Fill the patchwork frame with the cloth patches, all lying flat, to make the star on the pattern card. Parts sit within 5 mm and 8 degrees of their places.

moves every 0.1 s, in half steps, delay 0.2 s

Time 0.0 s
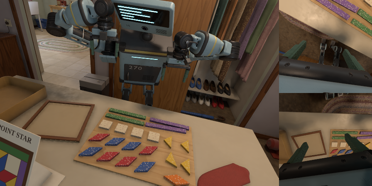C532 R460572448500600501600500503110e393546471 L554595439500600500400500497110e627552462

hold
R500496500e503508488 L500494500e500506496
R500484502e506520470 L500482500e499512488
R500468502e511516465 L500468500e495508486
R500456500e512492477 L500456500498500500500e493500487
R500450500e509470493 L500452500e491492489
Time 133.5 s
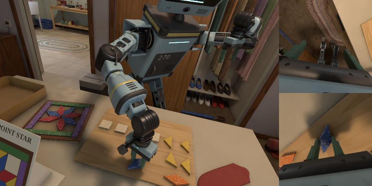C532 R513642345500600501420500560035e472560404 L629567462500600500415500447110e679543511

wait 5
R502482500
R498466502
R475464510498496500500
R448474522500492500500
R419478534500486498500
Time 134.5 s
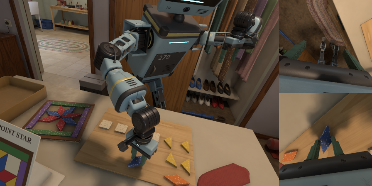C532 R513637345500600500420500560035e471558404 L629567462500600500415500447110e679543511

R400480542500482498500
R388488548502480500500e407488559
R384496551502480500500
R382500553502478500500
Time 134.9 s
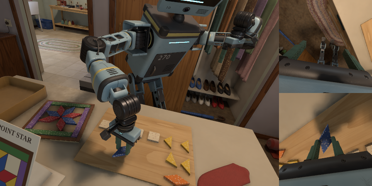C532 R495633353501600500414501551035e454555412 L629567462500600500415500447110e679543511

R380500553500478500500
R378500551500478500500
R378500551500480500500
R380500551500480502500
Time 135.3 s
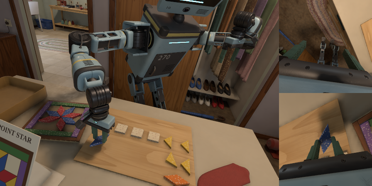C532 R469633364501600500407501536035e436556427 L629567462500600500415500447110e679543511

R382500553502478502500
R380500553502478500500e462512575 Le500502500
R380502551500480500500e468514572
R386506549500480500500e475510564
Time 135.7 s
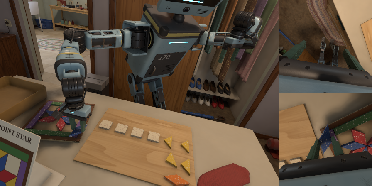C532 R443633374501600500402501521035e424557444 L629567462500600500415500447110e679543511

R392508548502480500500e482506551
R411512539502484500500
R427516531500486500500
R452516520
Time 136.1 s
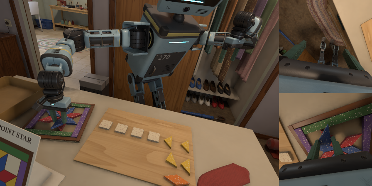C532 R419634384502600500400502507035e419559458 L629567462500600500415500447110e679544511

R473512512500496502500
R490504505
hold
R500500500
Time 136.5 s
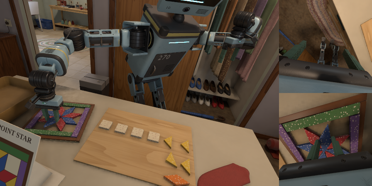C532 R410637388501600500400501501035e418559462 L629567462500600500415500447110e679543511

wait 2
R500506498498498500500
R500512496
R500516498
R500516500
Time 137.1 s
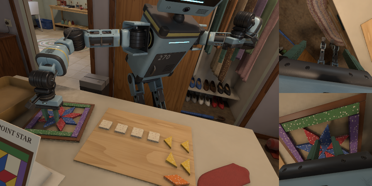C532 R410638388501600500400501500035e418559462 L629567462500600500415500447110e679543511

R498512500
R496506500
hold
hold
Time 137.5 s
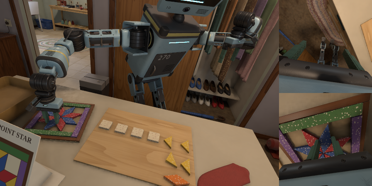C532 R410641388501600499400501500035e418559461 L629567462500600500415500447110e679543511

hold
R500500500500500500510
R500500500500500500508
hold
hold
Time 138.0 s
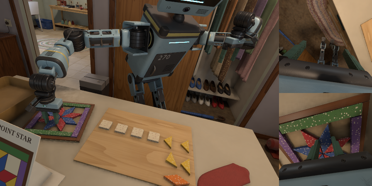C532 R410641388501600499400501500041e418559461 L629567462500600500415500447110e679543511

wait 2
R500484500e497504508
R504468500500500500508e497504512
R526468498
R555480494500502500500
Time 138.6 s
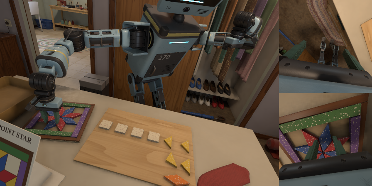C532 R410639388501600499400501500043e418560461 L629567462500600500415500447110e679544511

R585486491500504500500
R607488488500506500500e503498488
R621492487500506500500e506502478
R627498488500506500500
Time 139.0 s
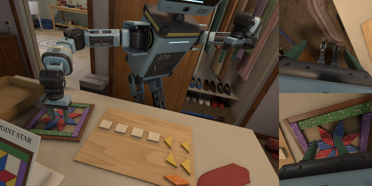C532 R423634387501600499400501502051e417559462 L629567462500600500415500447110e679543511

R631500488500504498500
R629502488500504498500
R631500486500506498500
R631500486500506498500
